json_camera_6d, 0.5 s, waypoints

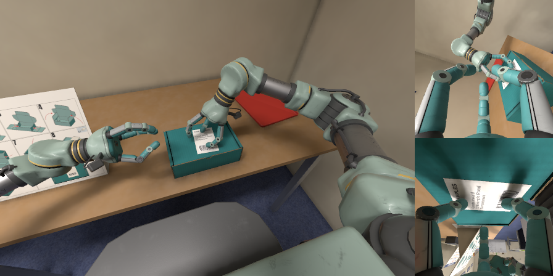R -23 -8 598, -45 69 57, -15 57 -81, 64, tips 0 -39 146, 35 21 146, -35 21 146. L -147 -6 449, 96 -23 18, 24 97 -3, 32, tips 0 24 147, 20 -12 146, -21 -12 147. Base. Head -17 47. Camera 1338, 0 -68 -74
{"right": {"position": [-0.023, -0.008, 0.598], "rotation": [0.880, 0.448, 0.157, -0.145, 0.569, -0.810], "gripper": 0.064, "thumb": [0.000, -0.039, 0.146], "index": [0.035, 0.021, 0.146], "middle": [-0.035, 0.021, 0.146]}, "left": {"position": [-0.147, -0.006, 0.449], "rotation": [0.171, -0.076, -0.982, 0.239, 0.970, -0.033], "gripper": 0.032, "thumb": [0.000, 0.024, 0.147], "index": [0.020, -0.012, 0.146], "middle": [-0.021, -0.012, 0.147]}, "base": [0.000, 0.000, 0.000], "head": [-0.305, 0.827]}

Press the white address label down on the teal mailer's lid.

{"right": {"position": [-0.023, 0.001, 0.603], "rotation": [0.901, 0.385, 0.197, -0.055, 0.554, -0.831], "gripper": 0.069, "thumb": [0.000, -0.047, 0.147], "index": [0.036, 0.020, 0.146], "middle": [-0.035, 0.021, 0.146]}, "left": {"position": [-0.147, -0.007, 0.451], "rotation": [0.170, -0.077, -0.982, 0.240, 0.970, -0.034], "gripper": 0.031, "thumb": [0.000, 0.024, 0.147], "index": [0.021, -0.012, 0.146], "middle": [-0.021, -0.012, 0.146]}, "base": [0.000, 0.000, 0.000], "head": [-0.305, 0.827]}
